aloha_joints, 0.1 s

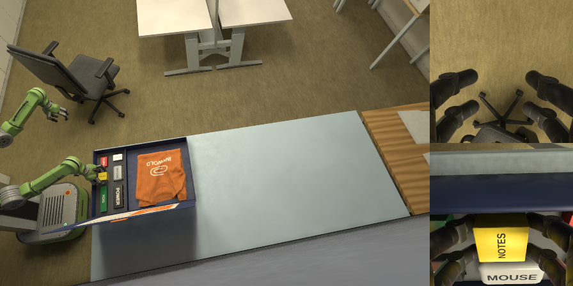R joints -23 34 12 54 141 106 78, 648 13 45, 24 0 -97, -1 100 0, 45, tips 18 -30 146, 18 31 146, -18 30 146, -18 -30 146. L joints 44 -15 61 64 55 -142 12, 370 477 65, 0 0 -100, -100 -2 0, 47, tips 18 32 147, 18 -32 147, -18 -32 146, -18 31 146. Torso joints 675. Base. Camera 1227 -516 1459, 9 41 -91, 98 -17 2
[0.767, -0.270, 1.073, 1.116, 0.963, -2.473, 0.212, 0.38, 0.018, 0.032, 0.147, 0.018, -0.032, 0.147, -0.018, -0.032, 0.146, -0.018, 0.031, 0.146, -0.393, 0.590, 0.216, 0.948, 2.466, 1.845, 1.365, 0.35, 0.018, -0.030, 0.146, 0.018, 0.031, 0.146, -0.018, 0.030, 0.146, -0.018, -0.030, 0.146, 0.675, 0.000, 0.000, 0.000]

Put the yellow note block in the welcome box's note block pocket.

[0.767, -0.270, 1.073, 1.116, 0.964, -2.474, 0.212, 0.37, 0.018, 0.031, 0.146, 0.018, -0.032, 0.146, -0.018, -0.032, 0.146, -0.018, 0.032, 0.146, -0.394, 0.594, 0.205, 0.940, 2.474, 1.826, 1.377, 0.24, 0.018, -0.018, 0.144, 0.018, 0.014, 0.142, -0.018, 0.014, 0.143, -0.018, -0.013, 0.142, 0.675, 0.000, 0.000, 0.000]
